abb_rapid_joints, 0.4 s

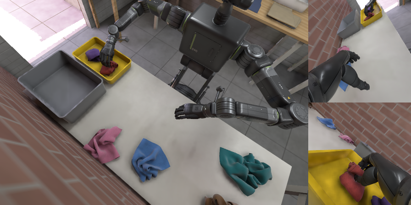R joints 127 117 -140 100 144 -30 -83, 372 -490 48, 46 20 -86, 79 34 50, 19, tips 15 29 125, 21 63 125, 4 64 125, -13 64 122, -28 66 110. L joints 90 57 -81 118 97 -59 -10, 410 133 173, 0 0 -100, -36 93 0, 90, tips 15 6 124, 21 -100 125, 4 -100 125, -13 -99 122, -27 -99 105. Torso joints 265. Base. Camera 764 115 892, -38 -20 -90, -59 80 7
T_ROB_R: MoveAbsJ [126.9,117.1,-140.1,100.4,143.6,-29.6,-82.6], vmax, fine, tool0;
T_ROB_R: g_MoveTo 19.3;
T_ROB_R: Set_thumb [14.6,29.3,124.7];
T_ROB_R: Set_index [21.1,63.4,125.4];
T_ROB_R: Set_middle [3.8,63.8,125.2];
T_ROB_R: Set_ring [-12.8,63.8,121.8];
T_ROB_R: Set_little [-27.5,65.9,109.5];
T_ROB_L: MoveAbsJ [90.4,57.4,-81.4,117.8,97.4,-59.5,-9.8], vmax, fine, tool0;
T_ROB_L: g_MoveTo 90.4;
T_ROB_L: Set_thumb [15.0,5.7,124.4];
T_ROB_L: Set_index [20.7,-99.7,125.2];
T_ROB_L: Set_middle [4.1,-99.6,125.3];
T_ROB_L: Set_ring [-12.5,-99.5,121.7];
T_ROB_L: Set_little [-27.3,-98.6,105.4];
Set_torso [265.4];
Set_base [0.0,0.0,0.0];

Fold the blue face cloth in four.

T_ROB_R: MoveAbsJ [123.7,115.9,-137.6,101.1,142.5,-29.1,-80.2], vmax, fine, tool0;
T_ROB_R: g_MoveTo 28.3;
T_ROB_R: Set_thumb [14.6,24.2,124.7];
T_ROB_R: Set_index [21.1,69.6,125.3];
T_ROB_R: Set_middle [3.7,69.4,125.2];
T_ROB_R: Set_ring [-12.8,69.7,121.8];
T_ROB_R: Set_little [-27.5,71.8,109.5];
T_ROB_L: g_MoveTo 90.6;
T_ROB_L: Set_thumb [14.7,6.3,124.3];
T_ROB_L: Set_index [21.0,-99.9,125.2];
T_ROB_L: Set_middle [3.9,-99.7,125.4];
T_ROB_L: Set_ring [-12.5,-99.0,121.6];
T_ROB_L: Set_little [-27.9,-99.2,105.3];
Set_base [0.0,0.1,0.0];
